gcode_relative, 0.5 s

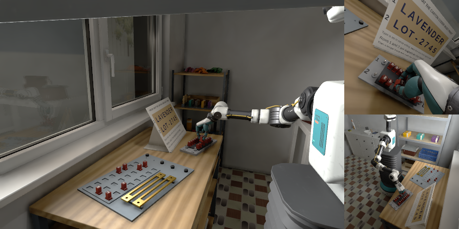R 459 -643 80, 0 0 -100, 92 -38 0, 5, tips 15 32 124, 16 60 126, 6 44 70, -10 41 62, -21 40 56. Base. Camera 346 625 544, 22 -94 -25, -97 -24 2

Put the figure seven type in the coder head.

G91 G1 X-0.4 Y0.8 Z-25.7 A-0.2 B-0.2 C0.0 S0.0
